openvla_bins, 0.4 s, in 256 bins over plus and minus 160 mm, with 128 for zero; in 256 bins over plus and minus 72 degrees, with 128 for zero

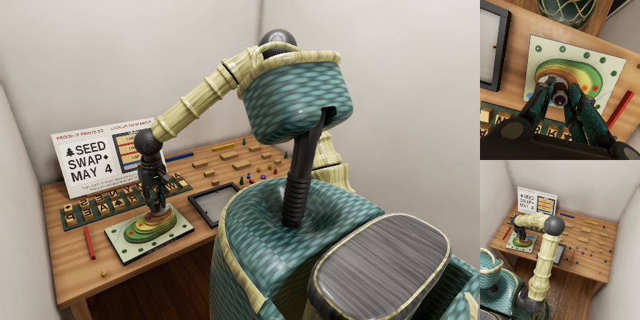R -296 146 970, -5 87 48, -80 25 -55, 27. Base. Camera 740, 5 -87 -49

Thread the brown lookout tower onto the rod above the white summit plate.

128 128 128 124 200 168 32 128 128 128
